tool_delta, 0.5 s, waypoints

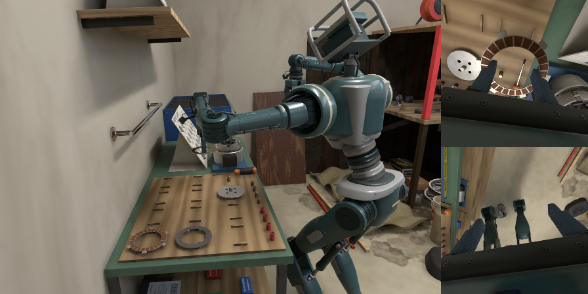R 368 249 1454, 0 100 0, 79 0 62, 110. L -88 376 1169, 0 100 -1, -5 1 100, 59. Base. Camera 536, -1 30 95, 100 5 0

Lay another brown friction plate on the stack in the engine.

R500500500500500500500 L433637483500500501503 B500500500
